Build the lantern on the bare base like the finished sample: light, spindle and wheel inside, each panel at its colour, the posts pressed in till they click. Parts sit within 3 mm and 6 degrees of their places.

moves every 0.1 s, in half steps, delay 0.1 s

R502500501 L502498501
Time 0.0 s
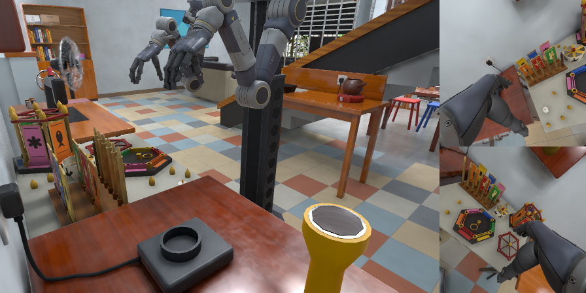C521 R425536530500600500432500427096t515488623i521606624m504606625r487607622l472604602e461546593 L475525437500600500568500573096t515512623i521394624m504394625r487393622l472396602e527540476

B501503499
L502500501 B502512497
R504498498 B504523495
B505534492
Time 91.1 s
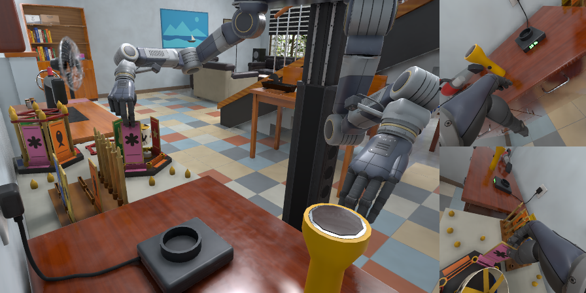C521 R427561457502600491515491401000t515540624i524553626m506554625r490542556l478542551e466519547 L566570359500600500577500564096t515512623i521394624m504394625r487393622l472396602e591558439

hold
hold
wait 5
R500500506
R499500510500502500500
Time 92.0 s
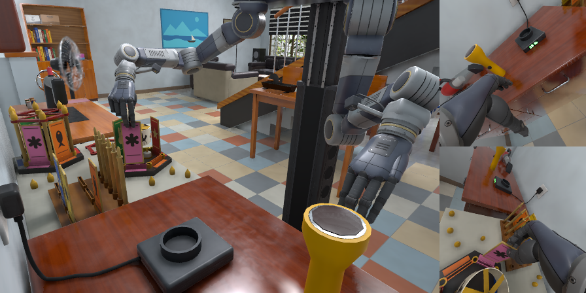C521 R427561458502600491515491401000t515540624i524553626m506554625r490542556l478542551e466519547 L566570359500600500577500564096t515512623i521394624m504394625r487393622l472396602e591558439

R501502514
R501504514503502500500
R501504511
R499502510
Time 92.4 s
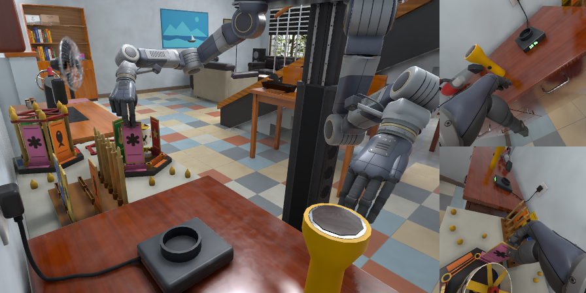C521 R426562461502600493513493401000t515540624i524553626m506554625r490542556l478542551e467520549 L566570359500600500577500564096t515512623i521394624m504394625r487393622l472396602e591558439

R502502507
R502502504
R503504503
R503506500
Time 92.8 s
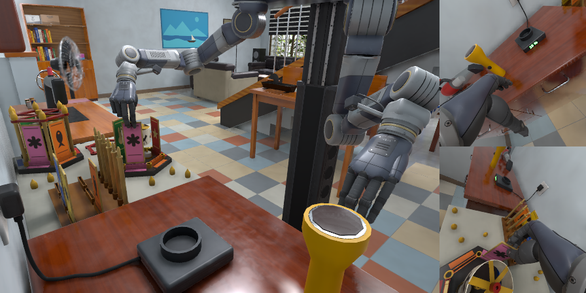C521 R426563462502600493513493401000t515540624i524553626m506554625r490542556l478542551e468520549 L566570359500600500577500564096t515512623i521394624m504394625r487393622l472396602e591558439

R503508500
R503510500
R502506501
hold
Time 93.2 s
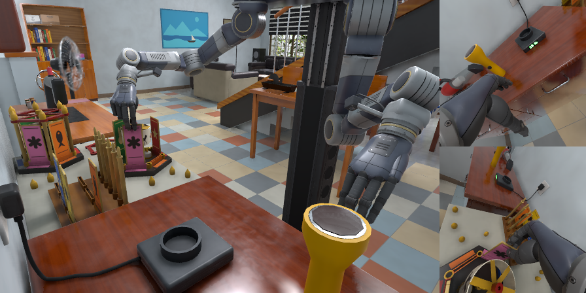C521 R426565462502600493513493401000t515540624i524553626m506554625r490542556l478542551e468521549 L566570359500600500577500564096t515512623i521394624m504394625r487393622l472396602e591558439

hold
hold
hold
R503504497500494500500
R503510497500488500500
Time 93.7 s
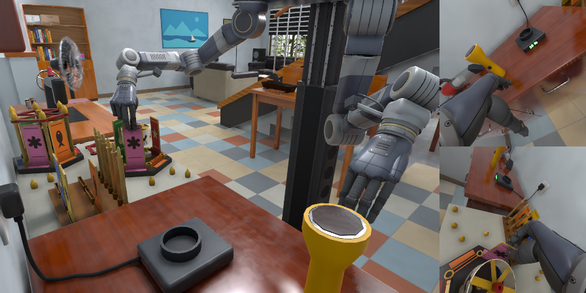C521 R426566461502600493515493401000t515540624i524553626m506554625r490542556l478542551e468521548 L566570359500600500577500564096t515512623i521394624m504394625r487393622l472396602e591558439

R503510497500484500500
R503506500500484500500t501512496i498493497m500495498
R503502500t500504499i499497499m500499499
R503500500t500499500i500500499m500501500
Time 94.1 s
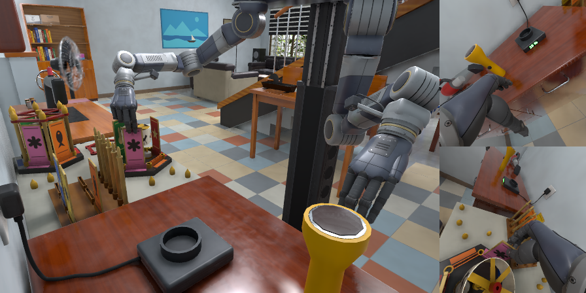C521 R426568461503600493524492403000t515539625i524554626m506554625r490542556l478542551e467521546 L566570359500600500577500564096t515512623i521394624m504394625r487393622l472396602e591558439

Rt500498500i500501500m500503500
Rt500497500i500503500m500504500
Rt500497500
Ri500502500m500501500
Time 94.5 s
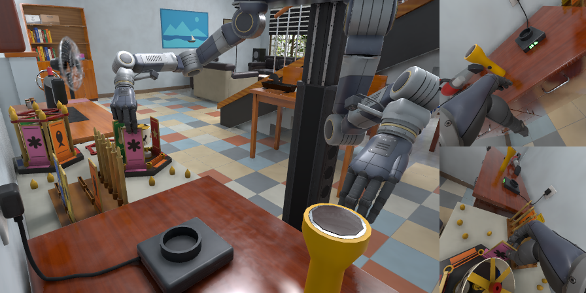C521 R426568461503600493524492403006t515536625i524557626m506558625r490542556l478542551e467521546 L566570359500600500577500564096t515512623i521394624m504394625r487393622l472396602e591558439

Ri500503500r500500503l500499501
Ri500502500r500499504l500498505
Rm500500501r500497505l500499504
Ri500500499r500499506l500499503
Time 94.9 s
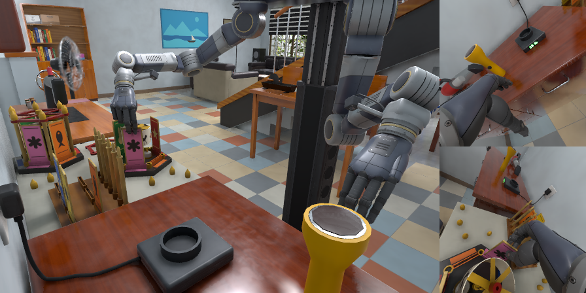C521 R426568461503600493524492403009t515535625i524559626m506558625r490541560l478540555e467521546 L566570359500600500577500564096t515512623i521394624m504394625r487393622l472396602e591558439

Ri500499499l500500502
Rr500501503
Rr500500502l501500502
Rm500501500
Rl500500502
Rr500500501l500500502
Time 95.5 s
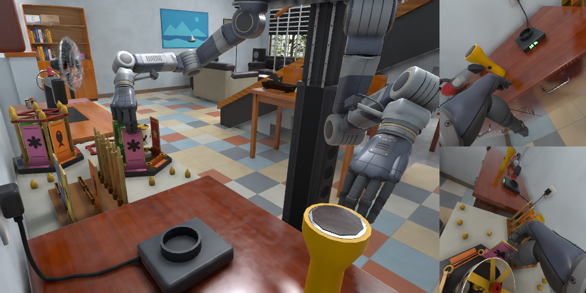C521 R426568461503600493524492403009t515535625i524558625m506559626r490540566l478540559e467521546 L566570359500600500577500564096t515512623i521394624m504394625r487393622l472396602e591558439

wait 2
Rt500496500i500504501m500504500l501499500
Ri500504501
Ri500504500
hold
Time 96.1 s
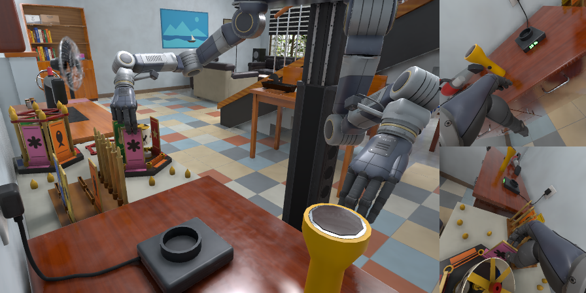C521 R426568461503600493524492403016t515531625i524562626m506562626r490540566l479539559e467521546 L566570359500600500577500564096t515512623i521394624m504394625r487393622l472396602e591558439

hold
hold
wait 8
R502486501
R502472501e489482504
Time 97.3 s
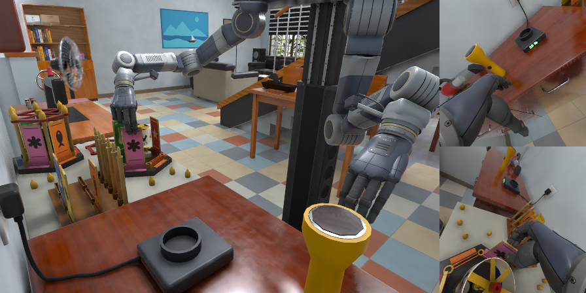C521 R426567461503600493524492403017t515531625i524563625m506563626r490540566l479539559e467521546 L566570359500600500577500564096t515512623i521394624m504394625r487393622l472396602e591558439

R498458496
R496450489500504500500m500501500
R488448477500512500500
R479450469500522500500
